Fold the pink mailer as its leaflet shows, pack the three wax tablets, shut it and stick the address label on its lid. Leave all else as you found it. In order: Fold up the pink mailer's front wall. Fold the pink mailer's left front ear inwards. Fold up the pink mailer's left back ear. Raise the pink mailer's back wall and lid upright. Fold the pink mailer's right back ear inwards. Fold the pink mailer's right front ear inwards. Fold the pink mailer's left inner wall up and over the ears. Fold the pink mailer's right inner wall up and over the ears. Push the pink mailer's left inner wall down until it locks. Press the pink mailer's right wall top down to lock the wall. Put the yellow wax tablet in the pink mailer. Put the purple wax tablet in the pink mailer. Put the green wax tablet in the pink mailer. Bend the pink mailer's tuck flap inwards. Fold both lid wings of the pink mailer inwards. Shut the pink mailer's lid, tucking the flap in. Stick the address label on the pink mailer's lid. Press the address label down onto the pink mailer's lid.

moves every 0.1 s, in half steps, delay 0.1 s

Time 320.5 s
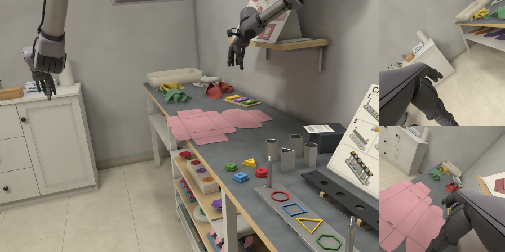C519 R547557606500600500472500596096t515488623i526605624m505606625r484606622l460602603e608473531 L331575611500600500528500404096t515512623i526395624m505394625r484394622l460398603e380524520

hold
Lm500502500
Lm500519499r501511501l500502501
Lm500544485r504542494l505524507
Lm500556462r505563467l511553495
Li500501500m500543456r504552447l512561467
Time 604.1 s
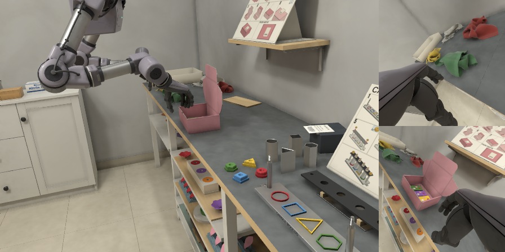C519 R482585558501598519574486566047t515516624i523577625m505578625r486578622l465578609e385538508 L437594709494600503482502402091t514506624i525400626m505400625r489460566l473462559e356542664

B507495519
B504497511
hold
hold
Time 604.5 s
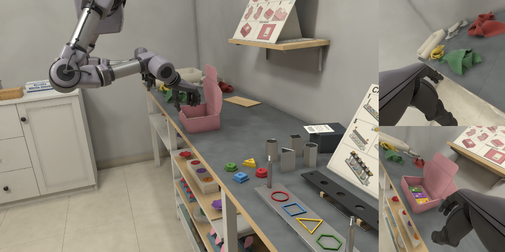C519 R487585560500598520570486570047t515516624i523577625m505578625r486578622l465578609e395538505 L435594708494600503487502401091t514506624i525400626m505400625r489460566l473462559e356542659

hold
hold
hold
hold
hold
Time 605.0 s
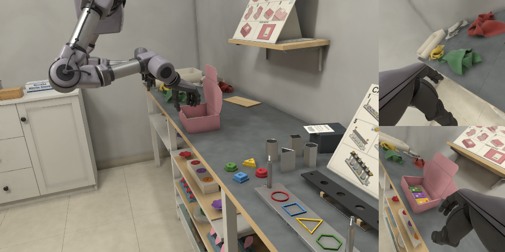C519 R487585560500598520570486570047t515516624i523577625m505578625r486578622l465578609e395538505 L435594708494600503487502401091t514506624i525400626m505400625r489460566l473462559e356542659

Lt501501500i500498499m500499500r500501502
Lt501503500i500497499m500498500r501503517l501503509
Lt500505499i501494498m500496500r499483545l500496532
Lt500504499m500495500r497451553l494469548
Lt500503499m500496500r495435537l487436534
Lr496455514l488443514
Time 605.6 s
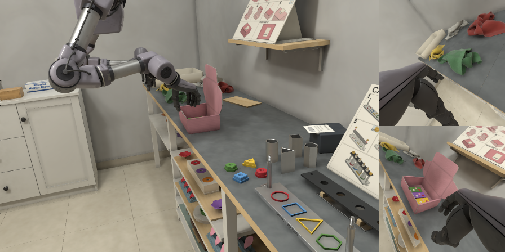C519 R487585560500598520570486570047t515516624i523577625m505578625r486578622l465578609e395538505 L435594708494600503487502401096t515511623i526398626m505396625r488447610l473459591e356542659

Lr498479500
Lr499490498l498491497
R507498507507504504500t500503500i500498500m500498500r500497500l500498500 L510504496496504499500t500493501i500501500m500502500r500498498l502508503
R531490525525518514500t500506500i499494500m500494500r501494500l501495500 L540518483482516493500t500490502i500505500m500505500r500504499
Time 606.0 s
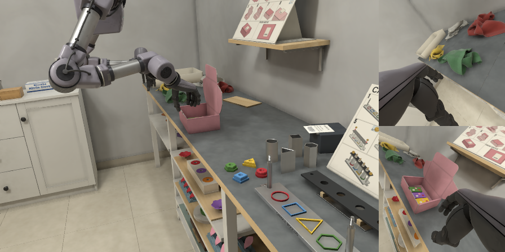C519 R487585560500598520570486570047t515516624i523577625m505578625r486578622l465578609e395538505 L435594708494600503487502401096t515512623i526397625m505394625r484399623l461402605e356542659

R558480547545530525500i500495500m500491500l502492500 L571530472469528486500t500487501i499507500m500509500r501510500
R579464562562536537500t500504500i500495500m500495500r500495500l501496500 L591528463460534480500t500488500i499506499m500511500r501511500l501506501
R592446569574538545500t500504500i500495500m500495500r500495500l501496500 L596522455456538476500t500489500m500511500r501511500l502508501
R598430567576534548500l501497500 L603508445455542472500t500490500i500505499m500511500r501511500l502510500
